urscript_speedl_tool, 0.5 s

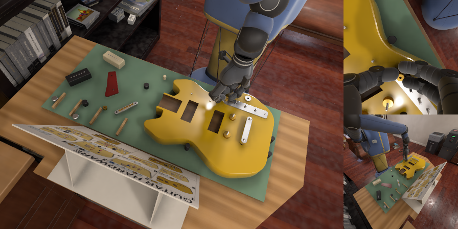R 239 654 483, 0 100 -1, 87 1 49, 2, tips 0 -15 159, 15 5 157, -15 14 161. Base. Camera 716, 6 85 52, 100 -8 0

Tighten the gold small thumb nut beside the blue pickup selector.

speedl(in_tool([-0.001, 0.002, 0.000, 0.00, 0.00, 0.19]), a=5)
rq_move(255)
set_thumb([0.000, -0.008, 0.006])
set_index([0.000, -0.002, 0.001])
set_middle([0.000, 0.010, 0.004])
set_base([0.000, 0.000, 0.000])
